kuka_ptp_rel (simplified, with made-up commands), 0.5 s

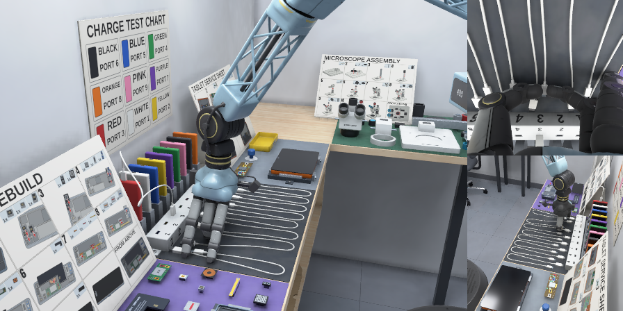R joints -30 66 -30 95 -122 -33 65, 758 106 6, 6 3 -100, 19 98 4, 5, tips 0 -16 157, 30 113 167, 0 12 159, -30 107 170. Torso joints 597. Base. Camera 640 1053 574, 7 -93 -36, -100 -8 1

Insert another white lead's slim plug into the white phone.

PTP_REL {A1 -0.22, A2 -0.09, A3 -0.15, A4 0.00, A5 -0.05, A6 -0.14, A7 0.21}
GRIP(0.0)
SET_thumb({thumb_x 0.0, thumb_y 3.0, thumb_z -1.4})
SET_index({index_x 0.0, index_y -7.8, index_z 4.8})
SET_middle({middle_x 0.0, middle_y -4.2, middle_z -1.5})
SET_ring({ring_x 0.0, ring_y -6.4, ring_z 4.1})
